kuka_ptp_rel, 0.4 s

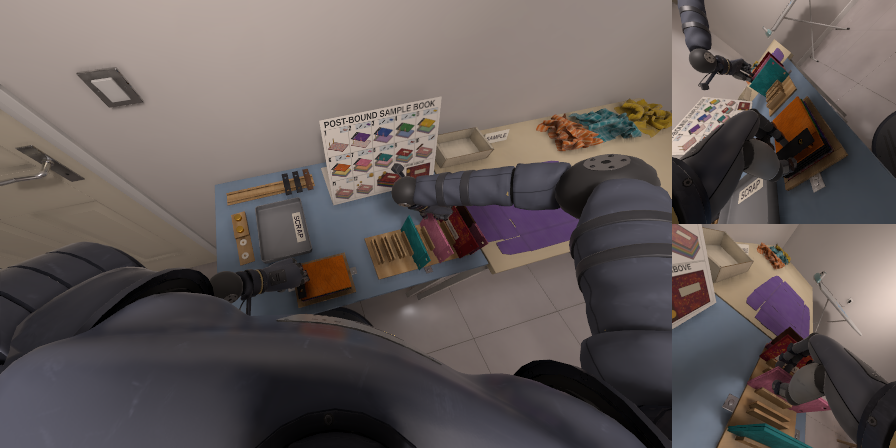R joints 79 18 -125 86 53 -92 144, 527 -200 106, 0 -19 -98, 48 -86 17, 16, tips 15 31 124, 24 62 126, 6 63 125, -10 40 66, -21 39 59. L joints -39 49 -23 127 34 -20 -33, 234 155 68, 26 -11 -96, -45 87 -22, 10, tips 15 -28 125, 15 -63 126, 7 -44 68, -10 -41 61, -21 -40 54. Torso joints 845. Base. Head 13 63. Camera 111 15 736, 44 11 -89, 23 -97 0

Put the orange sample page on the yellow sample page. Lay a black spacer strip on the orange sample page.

R: GRIP(16.9)
L: PTP_REL {A1 0.88, A2 -1.36, A3 -0.41, A4 -0.83, A5 -1.04, A6 -1.76, A7 -0.07}
L: GRIP(0.0)
